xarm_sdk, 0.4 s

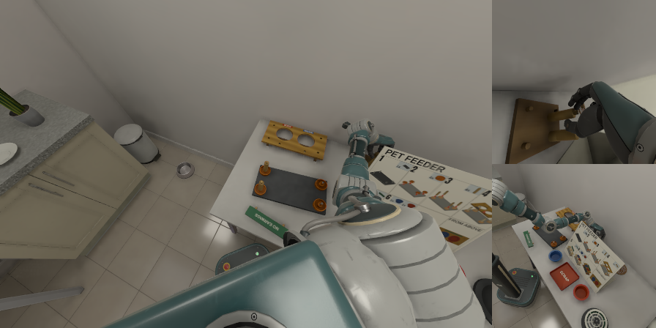R 307 -759 74, -45 -23 -86, 4 -97 24, 27, tips 15 25 125, 24 67 126, 7 68 125, -10 40 66, -21 39 59. Base. Camera 115 -30 726, 47 -17 -86, -35 -94 0
arm.set_servo_cartesian([307.2, -758.7, 74.0, 164.6, 26.5, -4.5])
arm.set_gripper_position(243)
arm.move_thumb(15.4, 25.1, 124.5)
arm.move_index(24.1, 67.2, 125.6)
arm.move_middle(6.7, 67.9, 125.2)
arm.move_ring(-9.9, 40.1, 65.8)
arm.move_little(-21.0, 39.1, 59.4)
base.move(0.0, 0.0, 0.0)

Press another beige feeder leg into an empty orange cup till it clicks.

arm.set_servo_cartesian([307.0, -758.5, 65.7, 164.6, 26.4, -4.5])
arm.set_gripper_position(19)
arm.move_thumb(15.5, 32.7, 124.5)
arm.move_index(24.1, 57.2, 125.6)
arm.move_middle(6.7, 59.5, 125.2)
arm.move_ring(-10.0, 40.1, 65.6)
arm.move_little(-21.5, 39.4, 59.2)
base.move(-0.1, -0.1, 0.0)
